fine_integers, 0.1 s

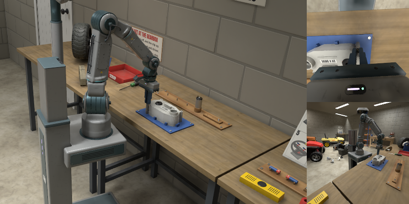R 373 52 81, -1 0 -100, -23 97 0, 8. Base. Camera -498 -1463 888, 47 78 -42, 87 -48 7
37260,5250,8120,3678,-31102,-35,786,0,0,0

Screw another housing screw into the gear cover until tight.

37327,5199,8113,2595,-31268,65,0,17,-2,2
